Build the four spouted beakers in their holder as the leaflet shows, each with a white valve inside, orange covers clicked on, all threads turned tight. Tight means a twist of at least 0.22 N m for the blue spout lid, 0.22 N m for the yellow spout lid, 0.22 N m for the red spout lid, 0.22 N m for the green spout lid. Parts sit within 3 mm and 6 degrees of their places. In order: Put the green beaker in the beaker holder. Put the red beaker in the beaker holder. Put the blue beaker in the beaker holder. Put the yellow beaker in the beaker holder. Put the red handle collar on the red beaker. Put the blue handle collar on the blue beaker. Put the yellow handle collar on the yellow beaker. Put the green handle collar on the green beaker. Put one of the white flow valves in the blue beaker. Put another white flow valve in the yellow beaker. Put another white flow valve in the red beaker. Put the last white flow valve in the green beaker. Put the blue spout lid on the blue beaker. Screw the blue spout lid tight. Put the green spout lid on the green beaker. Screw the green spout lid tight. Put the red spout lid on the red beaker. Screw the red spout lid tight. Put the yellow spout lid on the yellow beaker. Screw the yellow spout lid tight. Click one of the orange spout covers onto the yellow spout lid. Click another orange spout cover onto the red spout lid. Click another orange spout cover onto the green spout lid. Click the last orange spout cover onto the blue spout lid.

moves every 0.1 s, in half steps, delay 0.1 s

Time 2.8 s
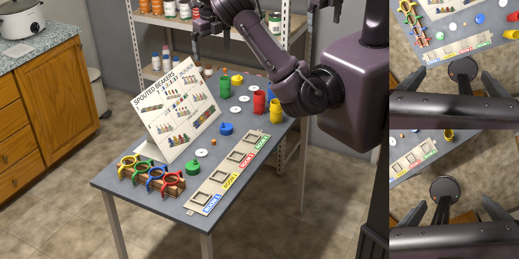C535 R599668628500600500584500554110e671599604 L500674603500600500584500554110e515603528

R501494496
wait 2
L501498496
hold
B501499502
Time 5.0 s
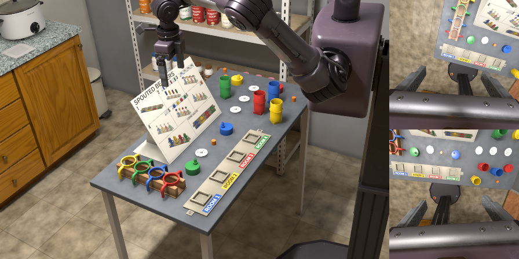C535 R530668643500600500534500594110e599599670 L467674564500600500534500594110e525602512

B514487540
B510490529
B506494517
hold
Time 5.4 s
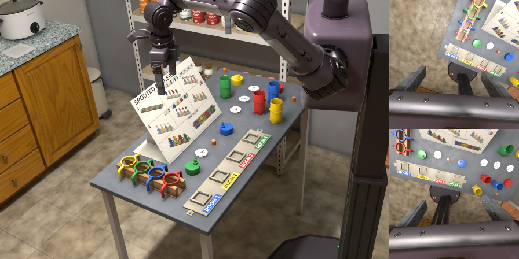C535 R518668641500600500523500597110e587599674 L464674555500600500523500597110e528602510

L504498499
hold
hold
hold
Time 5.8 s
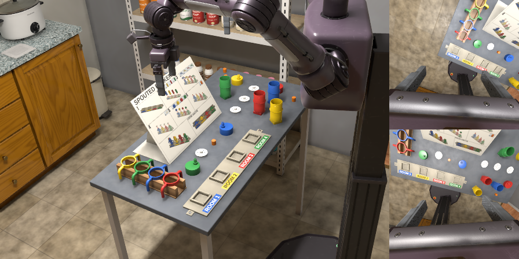C535 R518668641500600500523500597110e587599674 L465674554500600500523500597110e528602510

hold
hold
hold
hold
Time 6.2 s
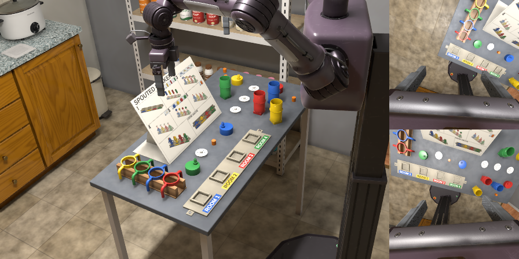C535 R517668641500600500523500597110e586599674 L464674554500600500523500597110e528602510

R508520503500500500470e499504504 L516512488
R515548510e506508515 L527530475
R529572526 L543552459
R543586540 L557568447
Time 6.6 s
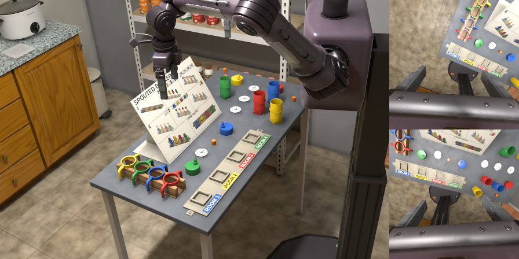C535 R519675643501600500522500597100e589601679 L468679551500600500523500597110e528604501

R559588556 L566576442
R568580567e556546551 L568578440e516538419
R571578574e568534533 L568580440e521538426
R569578573e568528523 L568578442e515556425
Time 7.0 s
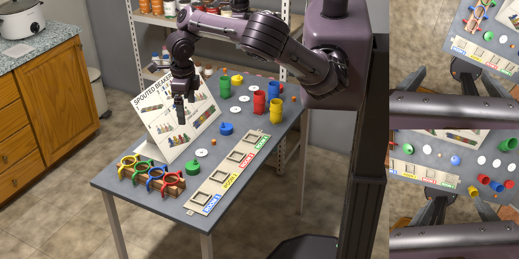C535 R532694656500600499523500597080e601612690 L482696538500600500523500597110e533613481

R565576575e563538524 L566580440e514572423
R561576578e559554530 L564580438e521574428
R559576578502498500500e557562527 L562578439e525582433
R556574582502496500500e554554517 L557570447e530582439
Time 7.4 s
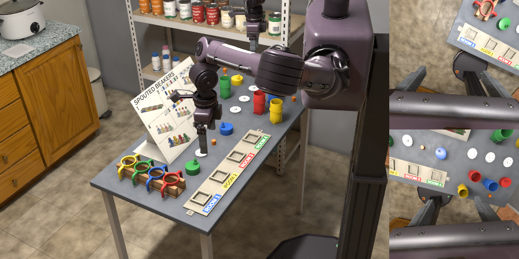C535 R546712672500600499522501598080e616624696 L496714525500600500523500597110e538630464

R552576587502488500500e544530504 L548556458e528572455
R547578591502478498500e525504493 L536538470e520556468
R532578599504474499500 L518520482e510530487
R513576602504474501500 Le500508498
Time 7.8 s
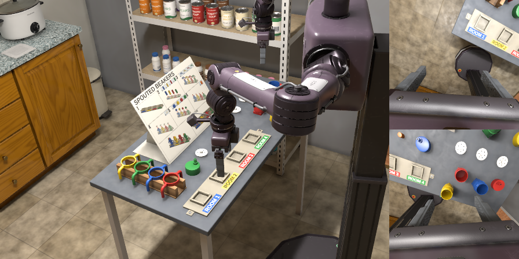C535 R556729690500600499510501600080e622628697 L505725517500600500523500597110e543643456

R486574599502474500500
R462570592502474500500 L502498502
R462548564502480500500
R474522533502490500500
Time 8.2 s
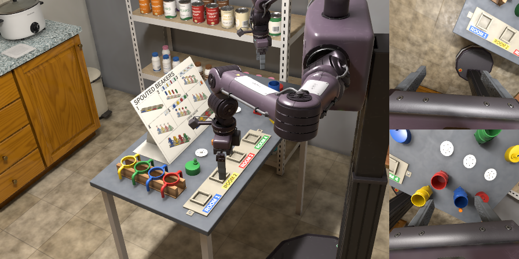C535 R552744708500600499492501600080e616637702 L505725517500600500523500597110e543643456

R480506518502494500500
R480504512502494502500
R480506514502494502500
R482508518502496500500
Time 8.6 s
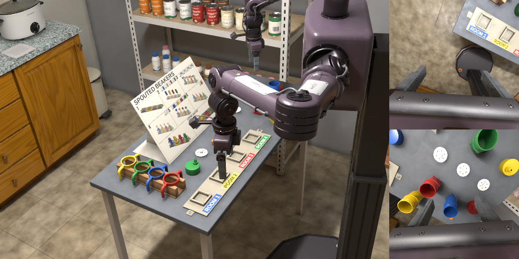C535 R546748714500600500484500599080e613652705 L505725517500600500523500597110e543643456

R484510516500496500500e494608501
R484512512500494500500e486574498
R479510509500494500500e472536500
R474510511500496500500e466522502
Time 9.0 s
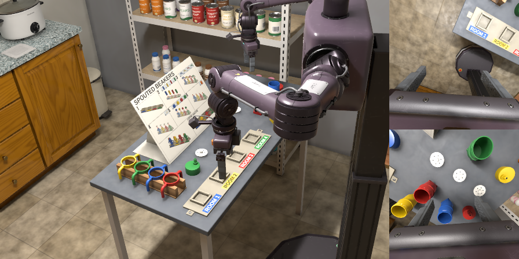C535 R542750717500600499481500598080e612666705 L505725517500600500523500597110e543643456

R468508514502498500500e462520501
R466510514e462520499
R466512516e458516499
R468514516e458518497
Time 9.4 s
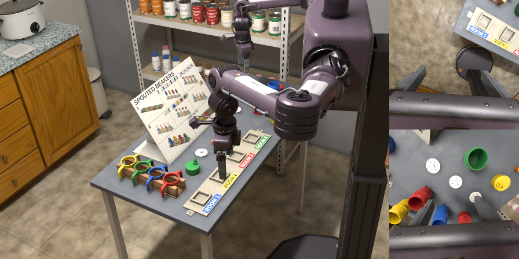C535 R535753720500600500479500598080e604670706 L505725517500600500523500597110e543643456

R465512518e452520496
R446524527500498500500e427528489
R422536541e392524480
R431540538e400516475
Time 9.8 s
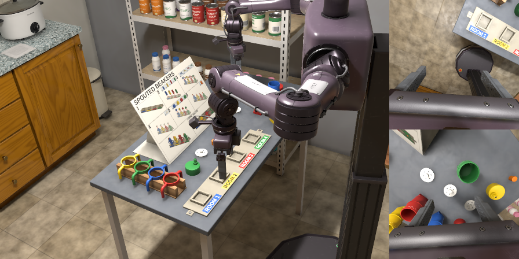C535 R525757726501600499479501598080e593675704 L505725517500600500523500597110e543643456

R454534528e428510477
R482522514
hold
hold
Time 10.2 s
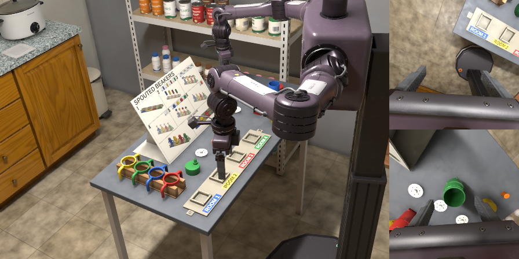C535 R514765732501600499478501598080e577677700 L504725517500600500523500597110e543643456

hold
hold
hold
R501500496 L501500496
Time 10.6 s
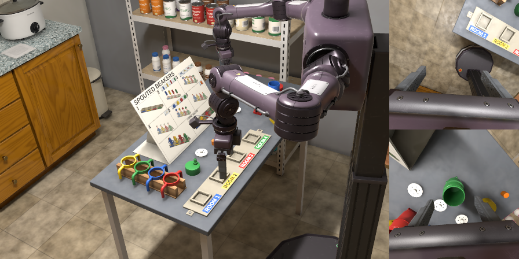C535 R515765732501600500478500598080e577677700 L505725517500600500523500597110e543643456

R503498494 L501500494
hold
hold
hold
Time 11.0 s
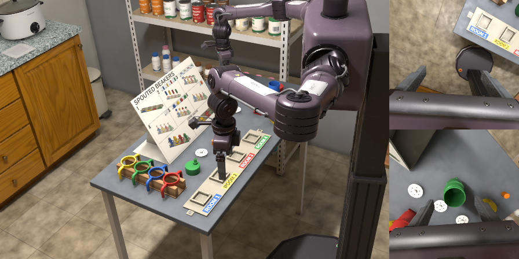C535 R514765732501600500478500598080e578677700 L505725516500600500523500597110e544643456

hold
R500512498500510500500
R500528498502518500500
R502544498502514500500
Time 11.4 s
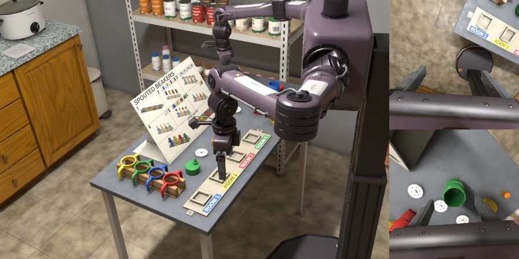C535 R514766732501600500481500598080e577678700 L505725516500600500523500597110e544643456

R504550499
R504544499
R502528498
R502512498
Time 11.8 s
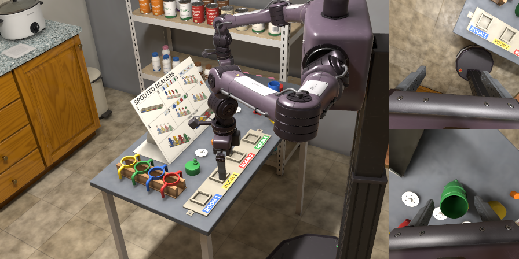C535 R514777732501600500487500599080e574683697 L505725516500600500523500597110e544643456

hold
hold
R502498498500500500466
hold
